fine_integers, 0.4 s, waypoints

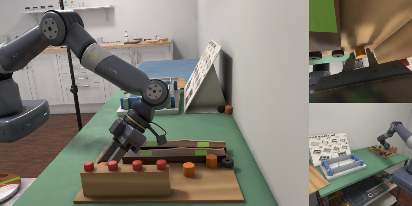R 522 -289 33, -61 -36 -71, 51 -86 0, 36. Base. Camera 736 -913 379, -12 95 -28, 99 10 -7
52159,-28851,3311,26333,7239,-10879,3635,0,0,0

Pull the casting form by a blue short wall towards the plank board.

52438,-26451,7967,26320,7226,-10887,3635,23,49,9
